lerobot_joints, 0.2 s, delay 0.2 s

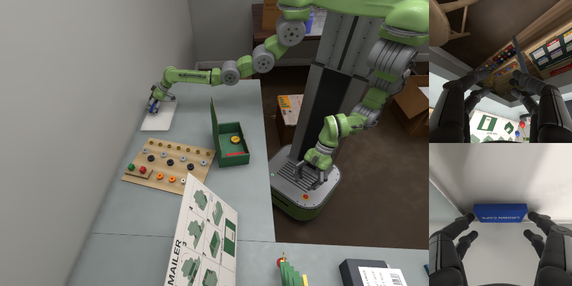R joints 50 38 15 43 20 -66 -78, 556 -751 31, 44 -47 -76, 71 70 -2, 93, tips 19 -53 147, 18 56 146, -18 52 147, -18 -52 147. L joints -5 -38 51 109 138 120 52, 431 175 42, 41 -1 -91, 2 100 0, 40, tips 19 28 146, 18 -28 146, -18 -28 147, -18 28 147. Torso joints 607. Base. Camera 1004 336 852, -43 -53 -73, -71 69 -8
{"right_j1.pos": 50.0, "right_j2.pos": 38.2, "right_j3.pos": 14.8, "right_j4.pos": 43.1, "right_j5.pos": 20.3, "right_j6.pos": -65.5, "right_j7.pos": -77.7, "right_grip.pos": 74, "right_thumb_x.pos": 18.7, "right_thumb_y.pos": -52.8, "right_thumb_z.pos": 146.8, "right_index_x.pos": 18.4, "right_index_y.pos": 56.1, "right_index_z.pos": 146.3, "right_middle_x.pos": -18.4, "right_middle_y.pos": 52.1, "right_middle_z.pos": 146.9, "right_ring_x.pos": -18.4, "right_ring_y.pos": -52.0, "right_ring_z.pos": 146.6, "left_j1.pos": -4.6, "left_j2.pos": -38.2, "left_j3.pos": 50.7, "left_j4.pos": 108.6, "left_j5.pos": 137.7, "left_j6.pos": 119.8, "left_j7.pos": 52.2, "left_grip.pos": 32, "left_thumb_x.pos": 18.5, "left_thumb_y.pos": 28.0, "left_thumb_z.pos": 146.2, "left_index_x.pos": 18.4, "left_index_y.pos": -27.8, "left_index_z.pos": 146.4, "left_middle_x.pos": -18.4, "left_middle_y.pos": -27.7, "left_middle_z.pos": 146.5, "left_ring_x.pos": -18.4, "left_ring_y.pos": 28.0, "left_ring_z.pos": 146.7, "t1.pos": 607.0, "forward.pos": 0.0, "left.pos": 0.0, "turn_left.pos": 0.0}

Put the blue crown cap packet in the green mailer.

{"right_j1.pos": 50.5, "right_j2.pos": 38.6, "right_j3.pos": 14.3, "right_j4.pos": 42.4, "right_j5.pos": 21.6, "right_j6.pos": -65.0, "right_j7.pos": -78.3, "right_grip.pos": 69, "right_thumb_x.pos": 18.7, "right_thumb_y.pos": -51.3, "right_thumb_z.pos": 146.8, "right_index_x.pos": 18.4, "right_index_y.pos": 49.4, "right_index_z.pos": 146.8, "right_middle_x.pos": -18.4, "right_middle_y.pos": 49.8, "right_middle_z.pos": 146.9, "right_ring_x.pos": -18.4, "right_ring_y.pos": -49.2, "right_ring_z.pos": 146.6, "left_j1.pos": -4.8, "left_j2.pos": -38.1, "left_j3.pos": 50.7, "left_j4.pos": 108.6, "left_j5.pos": 137.6, "left_j6.pos": 119.8, "left_j7.pos": 52.3, "left_grip.pos": 32, "left_thumb_x.pos": 18.5, "left_thumb_y.pos": 28.1, "left_thumb_z.pos": 146.1, "left_index_x.pos": 18.4, "left_index_y.pos": -28.3, "left_index_z.pos": 146.4, "left_middle_x.pos": -18.4, "left_middle_y.pos": -27.5, "left_middle_z.pos": 146.6, "left_ring_x.pos": -18.4, "left_ring_y.pos": 27.7, "left_ring_z.pos": 146.7, "t1.pos": 606.9, "forward.pos": 0.0, "left.pos": 0.0, "turn_left.pos": 0.0}
